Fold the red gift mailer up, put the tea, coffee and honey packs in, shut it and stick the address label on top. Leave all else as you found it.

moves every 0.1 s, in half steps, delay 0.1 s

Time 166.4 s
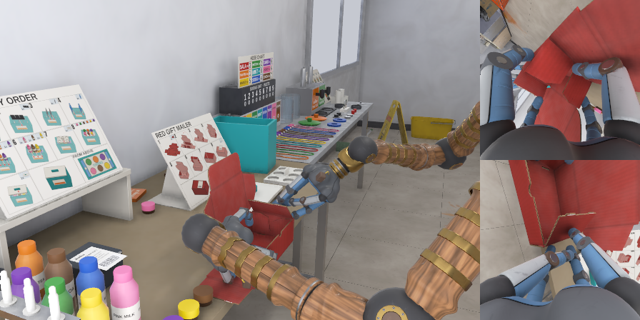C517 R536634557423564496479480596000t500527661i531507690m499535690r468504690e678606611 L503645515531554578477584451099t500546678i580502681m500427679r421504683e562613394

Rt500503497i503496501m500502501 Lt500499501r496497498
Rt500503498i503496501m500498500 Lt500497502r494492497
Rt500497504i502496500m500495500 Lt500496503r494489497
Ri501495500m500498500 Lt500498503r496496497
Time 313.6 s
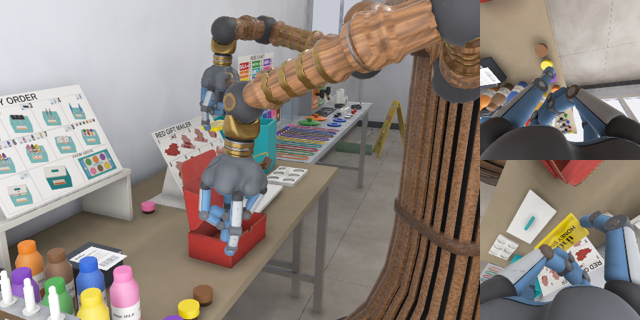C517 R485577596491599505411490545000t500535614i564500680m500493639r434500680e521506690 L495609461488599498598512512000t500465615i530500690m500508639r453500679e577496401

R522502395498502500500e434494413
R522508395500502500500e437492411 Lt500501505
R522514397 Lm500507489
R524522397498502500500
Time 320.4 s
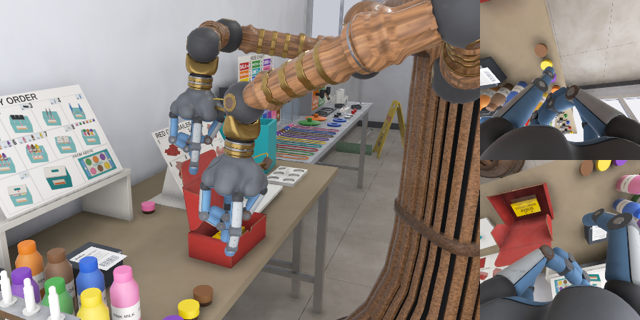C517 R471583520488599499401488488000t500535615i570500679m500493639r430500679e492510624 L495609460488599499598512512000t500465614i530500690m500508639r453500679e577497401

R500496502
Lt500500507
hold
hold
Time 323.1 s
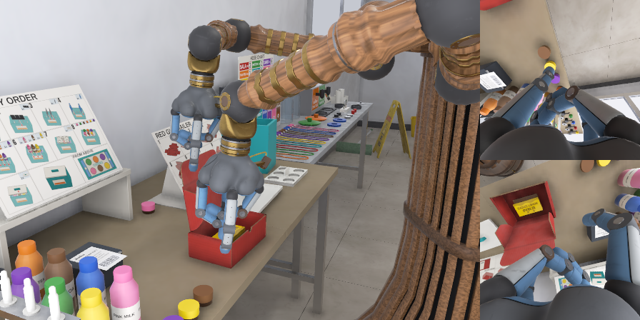C517 R474583525488599500401488497000t500535615i570500679m500493639r430500679e507510626 L492608464488599500599512503000t500465615i530500690m500507639r453500679e568496395

B481553441
Lt500501507 B480556436
B480559434
B479560433
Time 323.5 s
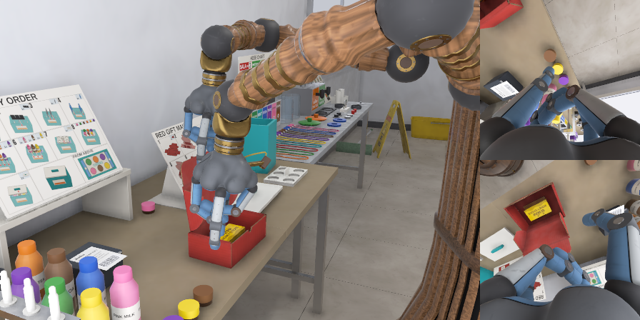C517 R481583532488599502402488515000t500536614i570500679m500493638r430500679e534510626 L489608468488599502598512485000t500465614i530500690m500508639r453500679e549497387

B479559433
Lt500501505 B480557436
B482553441
B483547446
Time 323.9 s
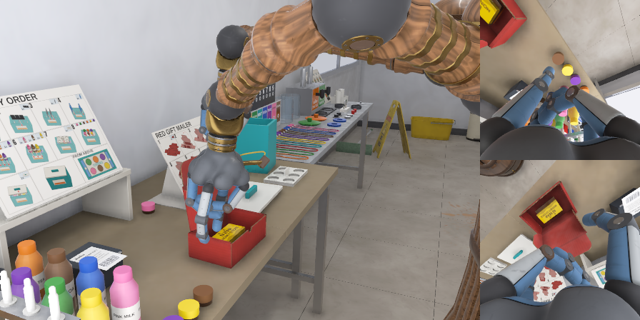C517 R491583538489599505407488534000t500535615i570500679m500493639r430500679e561510620 L486608475489599504593512466000t500465615i530500690m499507640r453500679e529497384

Lt500501506 B485540454
B488533463
Lt500500507 B491524473
B494514483
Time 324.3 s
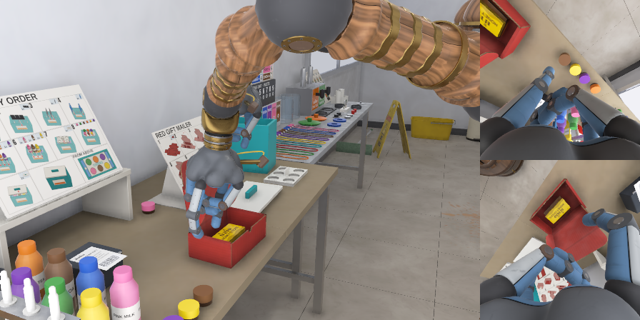C517 R498583541489599506412488546000t500535615i570500679m500493639r430500679e576510615 L484608479489599506588512454000t500465614i530500690m499508639r453500679e517497383

hold
hold
Lt500501505
hold
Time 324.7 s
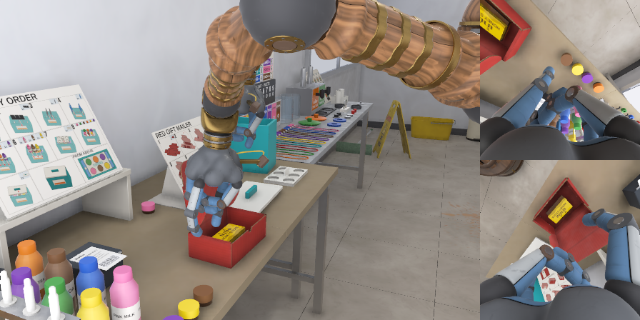C517 R499583543490599506413488548000t500535615i570500679m500493639r430500679e578510615 L484609480489599506587512453000t500465615i530500690m499507640r453500679e516497384

hold
Lt500501506
hold
Lt500501507
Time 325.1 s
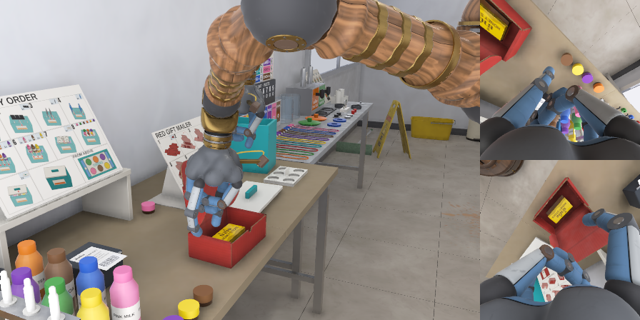C517 R499583542490599506413488548000t500535615i570500679m500493639r430500679e577510614 L484609480489599506587512453000t500465614i530500690m499507639r453500679e516497383

hold
hold
E504499
Lt500501505 E522495
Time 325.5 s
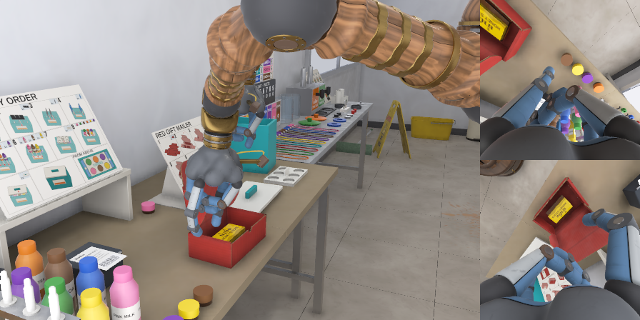C517 R499583542490599506413488548000t500536614i570500679m500493639r430500679e577510614 L484609480489599506587512453000t500465615i530500690m499507640r453500679e516497383

E550490
E576485
Lt500501506 E584484
E570486
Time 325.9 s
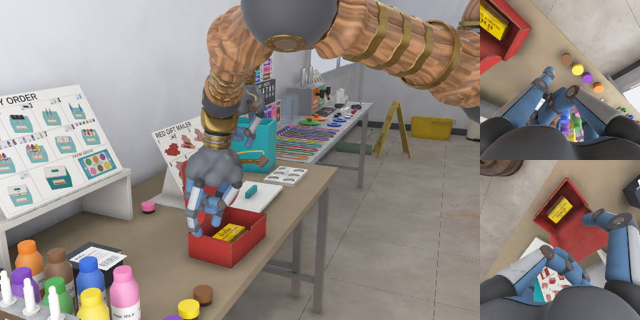C517 R499583542490599506413488548000t500535615i570500679m500493639r430500679e577510614 L484609480489599506587512453000t500465614i530500690m499508639r453500679e516497383

Lt500500507
hold
hold
hold
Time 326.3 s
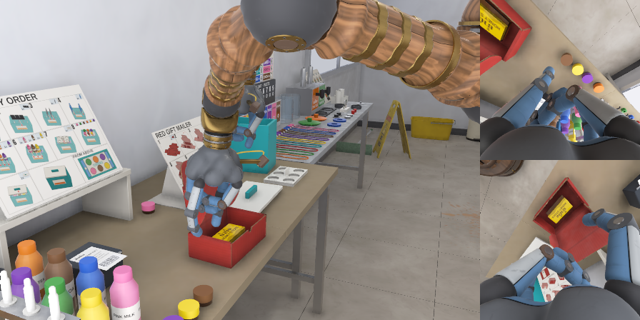C517 R499583542490599506413488548000t500536614i570500679m500493638r430500679e577510614 L484609480489599506587512453000t500465615i530500690m499507639r453500679e516497383

Lt500501505
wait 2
Lt500503508i510500502m501505495r498500501
Lt500522537i522500503m501487519r484500504
Lt500567566i549500500m500452541r465500505
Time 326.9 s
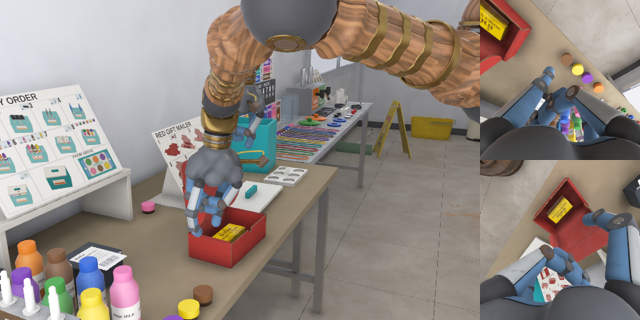C517 R499583542490599506413488548000t500536614i570500679m500493639r430500679e577510614 L484609480489599506587512453000t500466615i533500690m500507640r452500679e516497383

Lt500621567i567500491m500406540r449500501
Lt500620539i555500489m500403518r458500497
Lt500583502m500440503r471500495
Lt500533494i515500493m500464493r485500496
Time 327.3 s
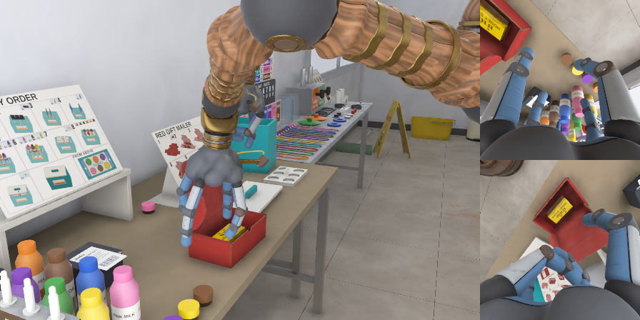C517 R499583542490599506413488548000t500535615i570500679m500493639r430500679e577510614 L484609480489599506587512453154t500587685i596500685m500413685r401500682e516497383

Lt500514496i511500495
Lt500504498
Lt500503499i505500498
hold
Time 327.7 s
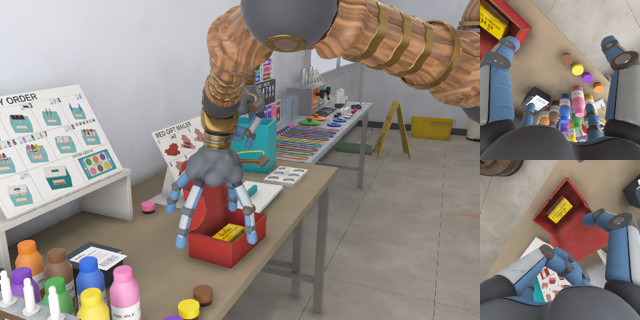C517 R499583542490599506413488548000t500536614i570500679m500493638r430500679e577510614 L484609480489599506587512453195t500608679i609500679m500391679r391500679e516497383

Lt500497500i501500499m500500499r500500499
Lt500486504i486500504m500515504r513500504
Lt500475507i484500505m500516505r516500505
Lt500475506i484500504m500516504r516500504
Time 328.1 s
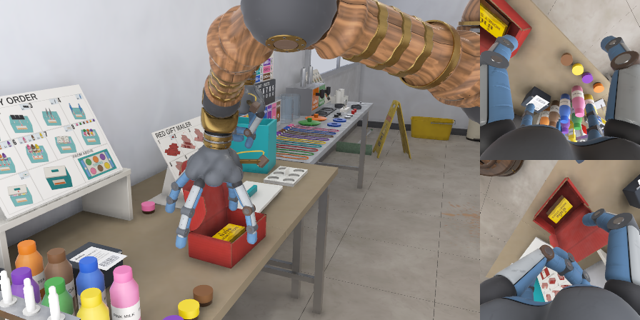C517 R499583542490599506413488548000t500535615i570500679m500493639r430500679e577510614 L484609480489599506587512453183t500601682i603500681m500398681r396500681e516497383

Lt500474504i483500503m500517503r517500503
Lt500469500i483500503m500517503r517500503
Lt500467497i483500502m500517502r517500502
Lt500468494i483500501m500517501r517500501
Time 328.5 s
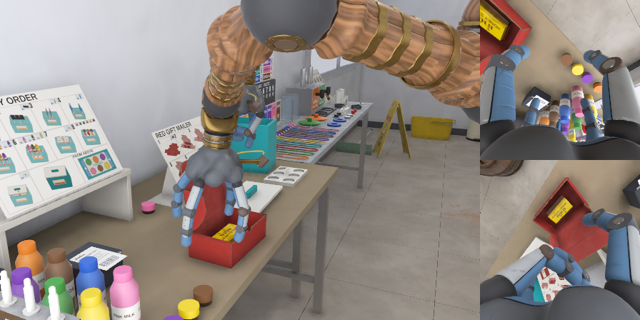C517 R499583542490599506413488548000t500535615i570500679m500493639r430500679e577510614 L484609480489599506587512453125t500563686i583500685m500418685r417500685e516497383

Lt500469490i483500500m500517500r517500500
Lt500470487i486500499m500517499r515500499
Lt500473487i489500499m500516499r511500499
Lt500479489i492500498m500516498r508500498
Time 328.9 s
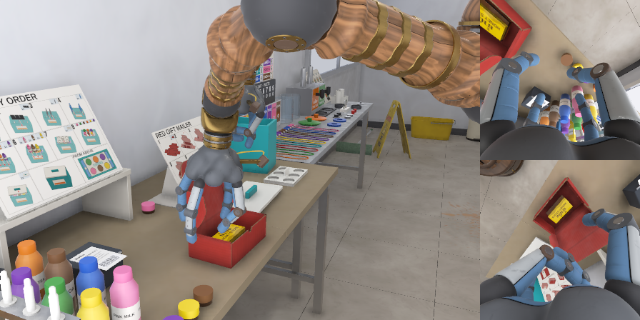C517 R499583542490599506413488548000t500536615i570500679m500493639r430500679e577510614 L484609480489599506587512453064t500523674i564500685m500439685r437500685e516497383

Lt500482491i493500498m500516497r507500498
R503498501 L503498501500502500500t500484491i494500498m500516497r506500498
R494498507 L501504508505512502500t500485491i494500498m500516496r506500498
R483498511 L497510514512524504500t500483484i495500498m500515495r505500498
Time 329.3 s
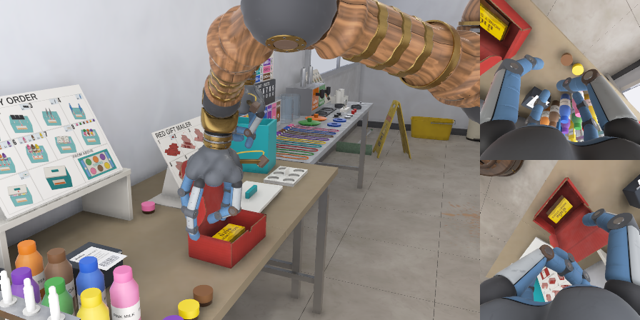C517 R499583542490599506413488548000t500535615i570500679m500493639r430500679e577510614 L484609480489599507586512451021t500498662i555500683m500458682r445500683e516498382

R479500512 L495514519517532504500t500482482i495500498m500515495r505500498
R479500512 L495514519517534506500t500483483i496500498m500515494r504500498e503540475
R480500514500500500500 L495514519517532506500t500485481i496500497m500514493r504500497
R480498516 L496512519517532504500t500487481i497500498m500514493r503500498
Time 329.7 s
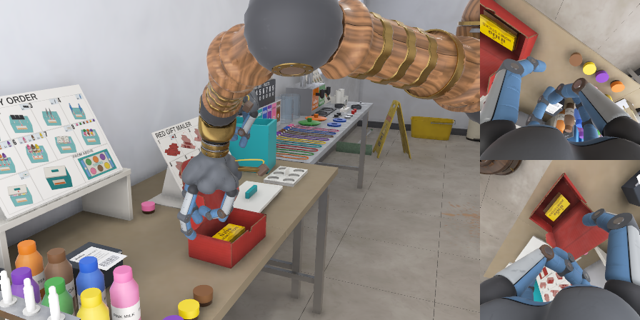C517 R493583545490599506413488548000t500536614i570500679m500493639r430500679e576511613 L482612485489597521572522434000t500477641i549500680m500476676r451500680e517506376

R480498516 L494512517515532505500t500491486m500514492r501500499
R480498514 L495514519516532507500t500496490m500513492
R479500512 L495514519517532506500m500513491e502554484
R477500513500500500500 L495514519517532504500t500499497m500512491e503550486
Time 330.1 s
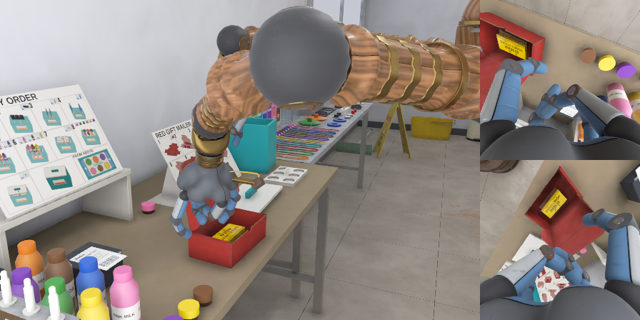C517 R488583548490599506413489548000t500535615i570500679m500493639r430500679e575512612 L481615489492594534553533422000t500466623i547500679m500492667r453500679e519516371

R478498515e491500487 L495514519517532504500m500512490
R480498514 L495514519517532504500m500511490
R480496514 L493512520517532504500m500511490
R480500514 L495516519515534505500m500511489
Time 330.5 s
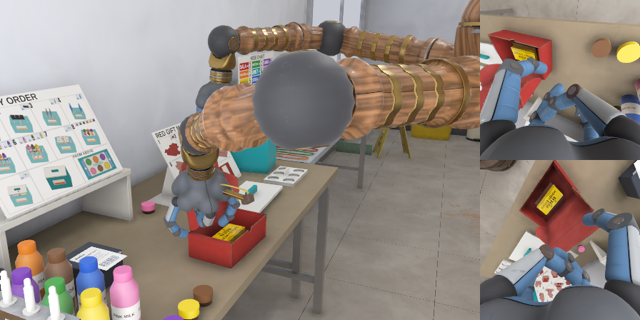C517 R483583551491599506413489548000t500536614i570500679m500493638r430500679e573512609 L479618494500589547532544416000t500466620i547500679m500499659r453500679e519528369

R478498515 L495516519516534507500m500510489
R480498514 L493514520517532506500m500510489
R480498514 L495514519517532504500m500510489e499568513
R480498514500500500500 L495514521517532504500t500500501m500510489e495562521
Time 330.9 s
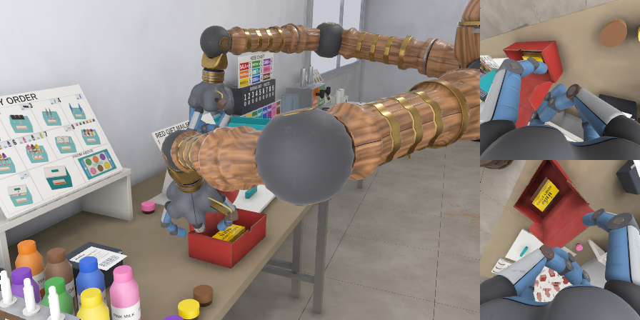C517 R477583554491599506413489548000t500535615i570500679m500493639r430500679e571514607 L477622498510582556509555417000t500466620i547500679m500502653r453500679e520543370

R480500514 L493516522515532505500m500509489
R479500512 L493514522516532507500m500509489
R479498512 L493514522517532506500m500509489
R480498514 L493514520517532504500m500509489
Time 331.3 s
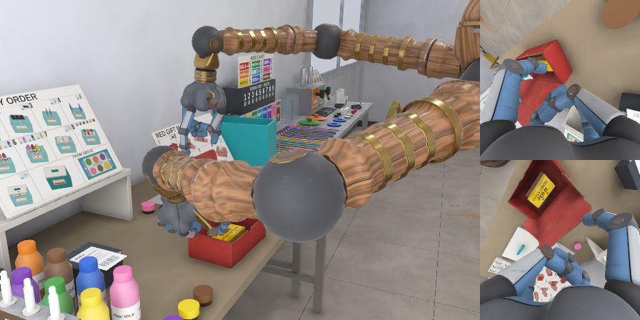C517 R472584556491599506413489548000t500535615i570500679m500493639r430500679e569515604 L476625503521576562487565425000t500467618i547500679m500505647r453500679e519556375

R482498513498498501500 L494512517515530505500t500499504m500508489
R485498510e488502481 L496510519510526505500m500508489e486528542
R490498508 L499508513508518503500m500508488e487516533
R496498506 L499502509505510502500
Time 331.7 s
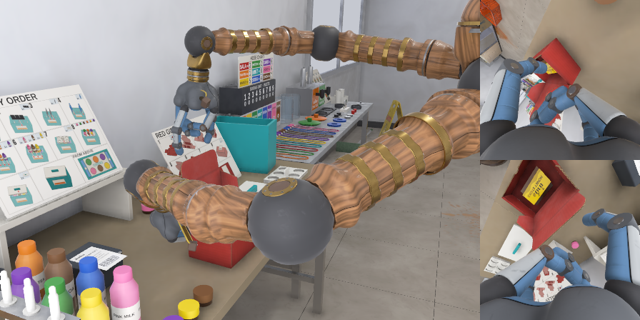C517 R468584559491600505412490547000t500536615i570500679m500493639r430500679e568515602 L474628507533570563470571437000t500467617i547500679m500506644r453500679e517563382

L499500503503504501500t500500503
R503498501 Lt500500503m500508489
Lm500508489
R503498501 Lt500500504m500508489
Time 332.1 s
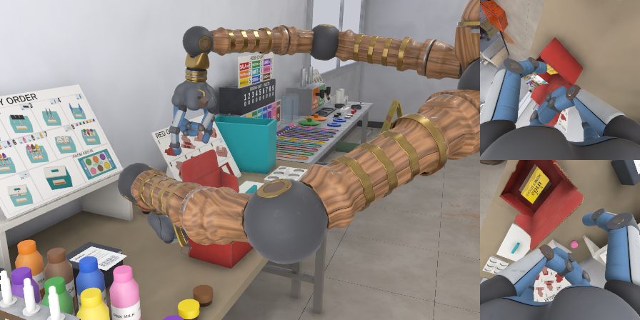C517 R467584559491599505412490547000t500535615i570500679m500493639r430500679e568515602 L474628507534569564468572439000t500466616i547500679m500506642r453500679e517564383

Rt500501515i491501506m500496506r509501506 Lm500508489
Rt500500534i466505511m499522541r534503511 Lt500500505m500508488
Rt500491545i464505510m499538547r536503510 Lm500507489
Rt500490541m499529529 Lm500507489
Rt500483534i485501499m499500505r515501499 Lt500500506
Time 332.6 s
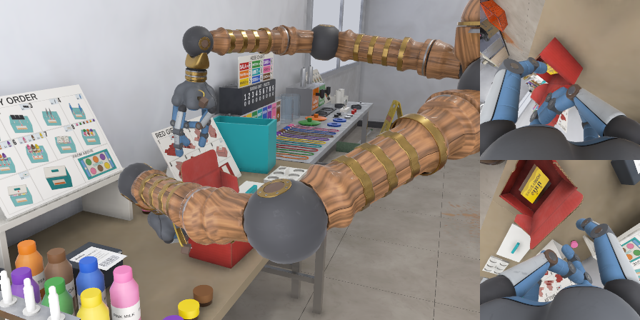C517 R467584559491599505412490547000t500540642i543504691m500538688r457503691e568515602 L474629507534569564468572439000t500466616i547500679m500507640r453500679e517564383

Rt500493509i492501499r507501499 Lt500500504
Rt500500501m500498500 Lm500507490
Rt500501499m500498500
Rt500501499r501500500
